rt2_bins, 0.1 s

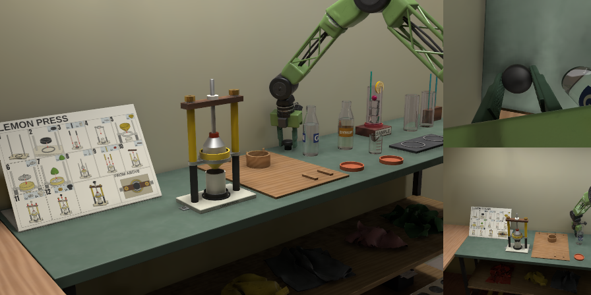R 855 -309 14, -2 -17 -98, -99 15 0, 45. Base. Camera 413 1629 536, 33 -91 -25, -94 -34 -3

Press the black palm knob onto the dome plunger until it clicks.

0 128 128 133 128 128 128 169 128 128 128
